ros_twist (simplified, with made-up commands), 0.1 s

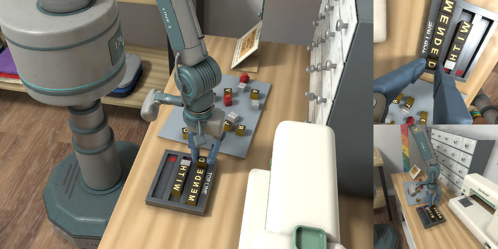R 440 -387 810, 0 0 -100, -99 17 0, 23. Camera 489 -1059 1581, -8 71 -70, 100 9 -2

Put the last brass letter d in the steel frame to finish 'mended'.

twist: {linear: {x: -0.003, y: -0.015, z: -0.016}, angular: {x: 0.00, y: 0.00, z: 0.00}}
gripper: {position: 0.000}
